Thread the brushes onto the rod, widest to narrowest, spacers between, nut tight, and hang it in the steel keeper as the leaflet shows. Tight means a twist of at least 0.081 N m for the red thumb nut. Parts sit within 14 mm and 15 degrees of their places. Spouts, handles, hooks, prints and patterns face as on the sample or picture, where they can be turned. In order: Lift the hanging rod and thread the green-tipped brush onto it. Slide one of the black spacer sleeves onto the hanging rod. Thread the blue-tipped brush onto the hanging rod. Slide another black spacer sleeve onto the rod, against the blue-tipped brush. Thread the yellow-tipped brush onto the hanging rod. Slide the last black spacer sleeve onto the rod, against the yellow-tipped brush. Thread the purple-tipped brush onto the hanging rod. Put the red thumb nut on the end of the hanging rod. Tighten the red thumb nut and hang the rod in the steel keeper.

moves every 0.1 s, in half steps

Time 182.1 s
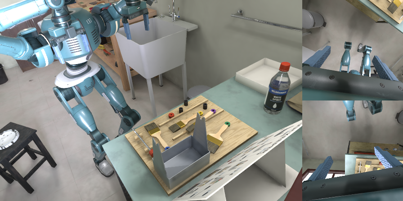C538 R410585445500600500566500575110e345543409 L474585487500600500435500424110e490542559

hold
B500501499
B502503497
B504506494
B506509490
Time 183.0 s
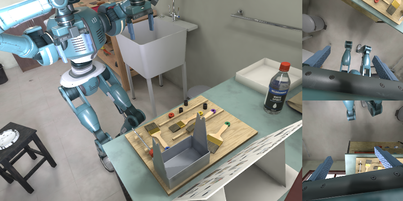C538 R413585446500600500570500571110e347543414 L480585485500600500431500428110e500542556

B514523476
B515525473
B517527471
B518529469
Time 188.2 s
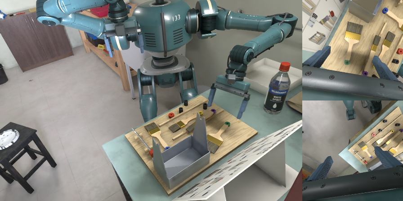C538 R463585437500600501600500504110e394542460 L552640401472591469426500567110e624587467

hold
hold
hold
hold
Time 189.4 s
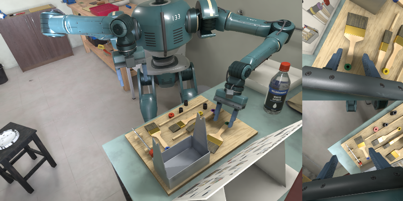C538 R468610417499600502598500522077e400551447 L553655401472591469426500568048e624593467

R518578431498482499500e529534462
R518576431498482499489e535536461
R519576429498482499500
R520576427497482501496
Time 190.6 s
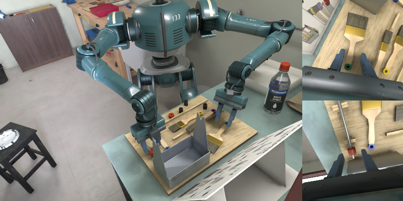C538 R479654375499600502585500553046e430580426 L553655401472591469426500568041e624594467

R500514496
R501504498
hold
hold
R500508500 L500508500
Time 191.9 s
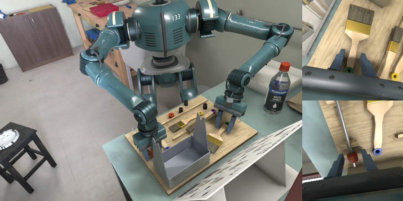C538 R479663374499600501585501553046e432584426 L553664401472591469426500567041e623597466

R500500500500500500460 L500500500500500500460
R500500500500500500460
R500500500500500500460
R500500500500500500464
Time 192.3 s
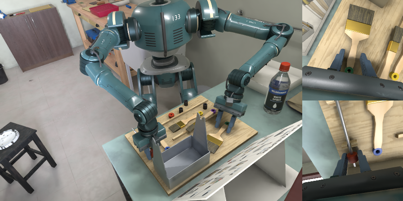C538 R479663374499600501585501553024e432584426 L553664401472591469426500567037e623597466

hold
hold
hold
hold
R500498500 L500498500
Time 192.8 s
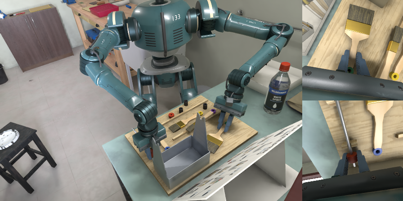C538 R479663374499600501585501553023e432584426 L553664401472591469426500567019e623597466

R499488502 L500488500
R498472503500502500500 L499472502503498499500
R493452507501512498500 L496454510508490503500
R486440515501524498500 L493442519516482505500e504470498
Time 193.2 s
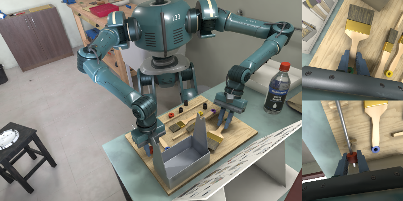C538 R478657375499600501587500549023e429581427 L553658402473592471424498564019e623595466

R480446520503532499500 L491444525522478507500
R477456521504534498500 L489452529523476508500
R476462523504536498500 L488456530523474508500
R476462523503538499500 L489454529523474508500
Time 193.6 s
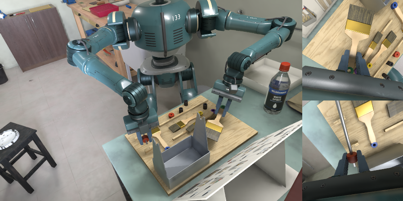C538 R474647380501600502597499525023e421574429 L551647408472594481414484547019e623590465

R476462523501536498500 L489454529523474508500
R476462523502536497500 L487454527523474508500
R476462523504536498500e470472517 L484456525523476508500
R477462521504536498500 L481456519524476511500
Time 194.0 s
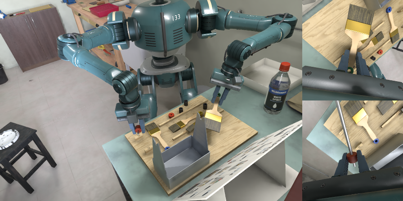C538 R468638385503600503600497497023e413569433 L548637414469595492408472526019e623586465

R477462521503536499500 L479458515525474509500
R477462521503538499500 L475460510523474508500
R477462521502536497500 L472462506523474508500
R479462522502536497500 L471462505523474508500
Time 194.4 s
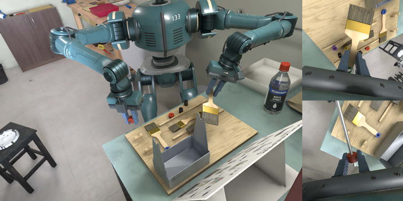C538 R464630389505600503595496469023e406564438 L542628416463593503407463500019e620584461

R479460522503536499500 L467462503522474510500
R478460519503536499500 L467462500522474510500
R478462519504536498500 L466464497523476508500
R480460520502536497500e477478525 L464464493523476508500
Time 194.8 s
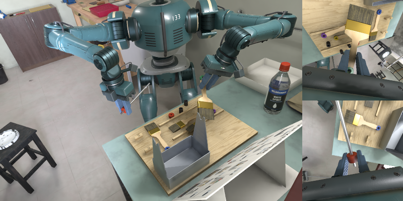C538 R459621394507600503583496444023e400560443 L535619416456589511412460475019e617582456

R480460520501538498500 L461464494522474510500
R480460520503538499500 L461464494522474510500
R479460518504536498500 L462466492525474509500e480488480
R481458519502536497500 L462466490525474509500e482484484
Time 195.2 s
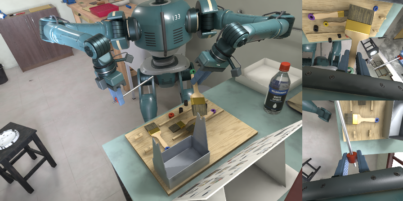C538 R454612398509600502564496423023e395556449 L526611414447583518422461451019e612580451

R480460520501536498500 L460466489522474510500e479488482
R480460520503536499500 L458464487522474510500
R479456518504536498500 L456464486522474510500
R479460518502536497500 L459468486523474508500
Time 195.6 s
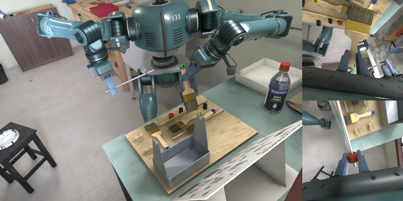C538 R450603402511599501540496408023e391553455 L517604412438576520436467430019e607578447

R481458519502536497500 L458466485523474508500
R481458519503536499500 L456466484522474510500
R481458519503536499500e487484527 L456466484522474510500
R481460519502536497500e489484529 L457466482522474510500
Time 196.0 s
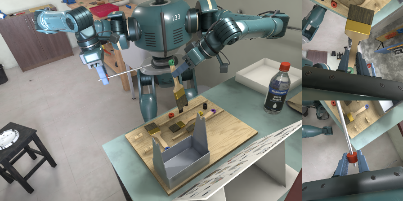C538 R446594407512599499512497401023e388551460 L508596408429568520454477414019e602576444

R479458518502536497500 L455466481523476508500
R482460517503534499500 L455468481523474508500
R485468512501528498500 L456468479522474510500
R491478511501520498500 L458470480522476510500
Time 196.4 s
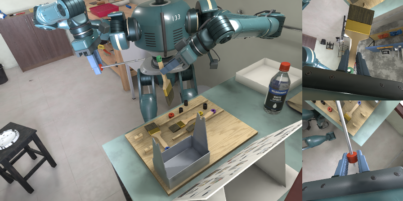C538 R442586410513599497487498401023e385549465 L498589404421560517473491404019e597575441

R494488506 L466476483519480507500
R499496502500502500500 L477482488511486505500
L489490495505492503500
hold
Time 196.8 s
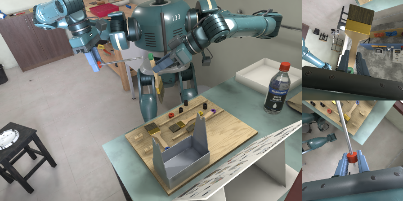C538 R441584411513599496483499401023e385548466 L492585401417555514484500401019e594573439

hold
hold
L491502504
L481504507
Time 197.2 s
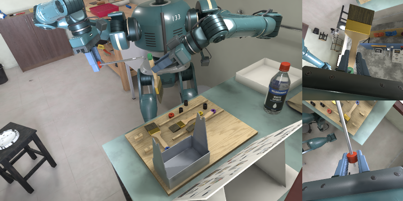C538 R441584411513599496483499401023e385548466 L491585402417555514484500401019e594574439

L477504507e487490494
L478502505
L478502505
L475504505
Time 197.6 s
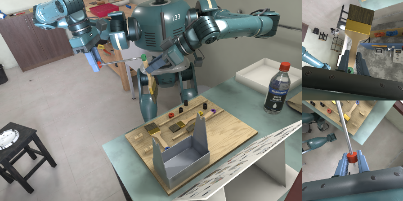C538 R441585411513599496483499401023e385548466 L486586403417554513484500401019e591572438

L468504506
L462504507
L465504506
L472504506
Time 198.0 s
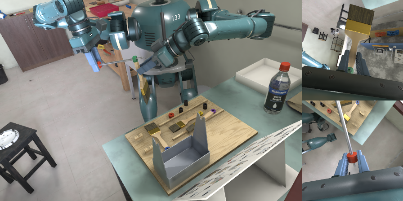C538 R441585411513599496483499401023e385548466 L478587404417555514484500401019e586572436

L485502502
hold
hold
hold
L502500501501502498514
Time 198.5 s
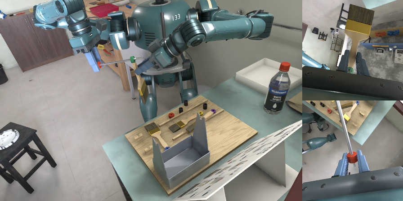C538 R441585411513599496483499401023e385548466 L477587404417555514484500401019e585572435

hold
L500500500500500500500
hold
L506500499
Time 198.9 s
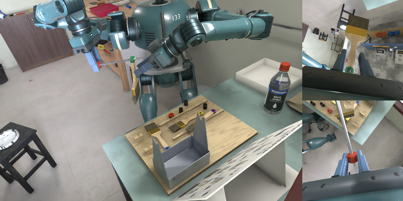C538 R441585411513599496483499401023e385548466 L477587404418555514484501401033e584572435

L517498496
L538496493
L561496494499498497500
L564512500501494491503
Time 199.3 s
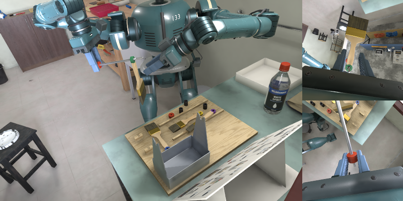C538 R441585411513599496483499401023e385548466 L487587403418556513485501401033e590572437

L550540515503488481500
L532560528506482473500
L523564531506480468500
L521564530505480470500e507460514
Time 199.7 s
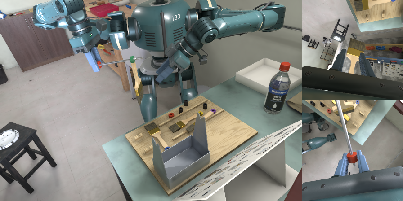C538 R441585411513599496483499401023e385548466 L494600409430571505499506400036e597568442

L522566533507480471500e506464513
L523564534507480471500
L523564531505480470500
L523564531505482470503
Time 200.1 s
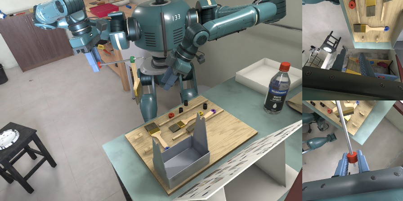C538 R441585411513599496483499401023e385548466 L499614416447585499516509402037e597561444

L524562532508482469500
L526562533508480469500
L529562533505480470500
L529560533505480470500e468474494
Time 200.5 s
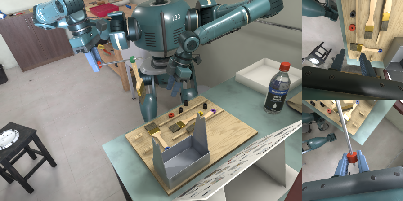C538 R441585411513599496483499401023e385548466 L505628423468595497532508406039e593556443

L531560534507480471500e462476492
L531560534507480471503
L532562532505480470500
L530566531504482472500
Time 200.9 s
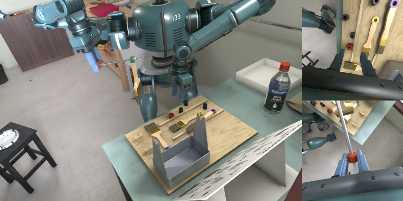C538 R441585411513599496483499401023e385548466 L511641431491600498548502412042e584552441

L526570526505486477500
L519564519504490483500
L509546508
L501524503501498498500
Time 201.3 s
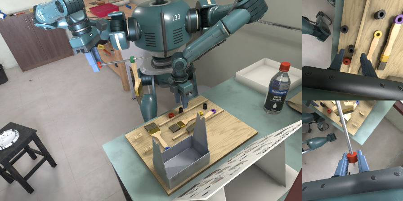C538 R441585411513599496483499401023e385548466 L515654434501600500553499415042e576556437

L500508500
hold
L500500500
hold
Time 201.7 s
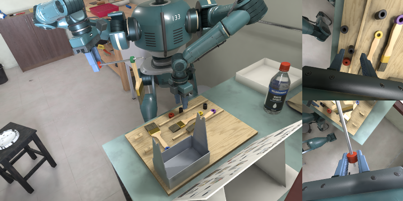C538 R441585411513599496483499401023e385548466 L515654434501600500553499415042e576557437

hold
hold
hold
hold
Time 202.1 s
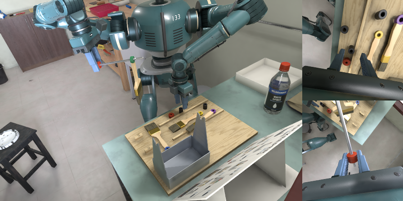C538 R441585411513599496483499401023e385548466 L515654434501600500553500415042e576557437

hold
hold
hold
hold
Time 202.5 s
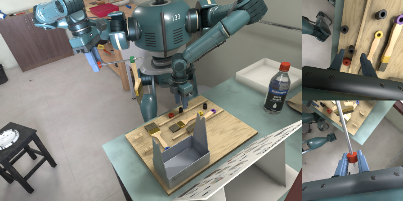C538 R441585411513599496483499401023e385548466 L515654434501600500553500415042e576557437

hold
L499508502
L499516502
L497524501
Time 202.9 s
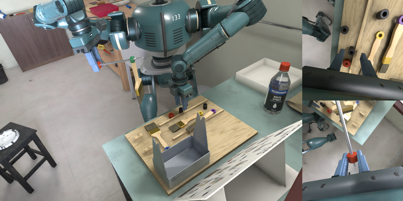C538 R441585411513599496483499401023e385548466 L514656434501600500553499415042e576558436

L496530502499500502500
L497528501
L499520502
L500510500
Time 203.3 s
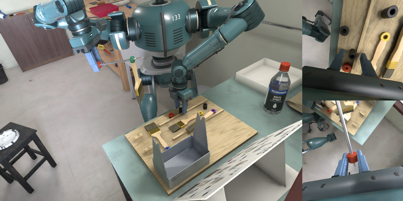C538 R441585411513599496483499401023e385548466 L514662435500600500553499415042e574561435

hold
hold
L500500500500498500460
L500500500500498500460
L500500500500500500463
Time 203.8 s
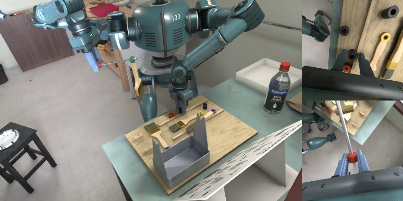C538 R441585411513599496483499401023e385548466 L514662434500600499554499416028e574561435

hold
hold
hold
L501496498
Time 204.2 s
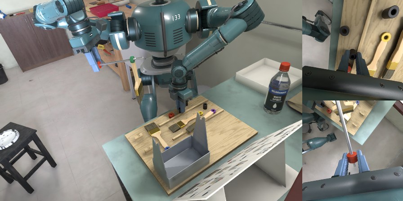C538 R441585411513599496483499401023e385548466 L514662435500600500554500416018e574562435

L501486498
L499472497502498501500e506478509
L495452492507494507500
L489436488512488515500
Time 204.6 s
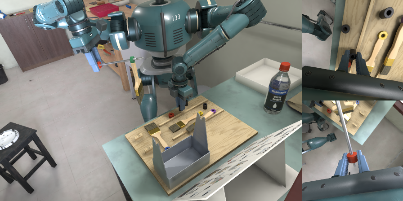C538 R441585411513599496483499401023e385548466 L513656434498600502556503417018e577558436

L486434484518484521500
L483440482521482523500
L481444481523482524500
L481444481520480525500
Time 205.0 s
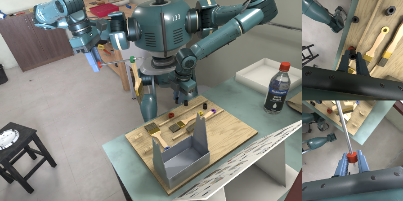C538 R441585411513599496483499401023e385548466 L510642430480597515564525427018e588560440

L484442480520480525500
L484442480521482523500
L482440479523482524500
L481440478522480526500
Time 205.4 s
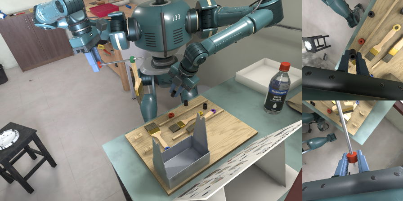C538 R441585411513599496483499401023e385548466 L506629425460588526567547443018e595564442

L482442479520480525500
L482440479521480523500
L482440479521480523500e510508504
L483440478520482525500e510508504
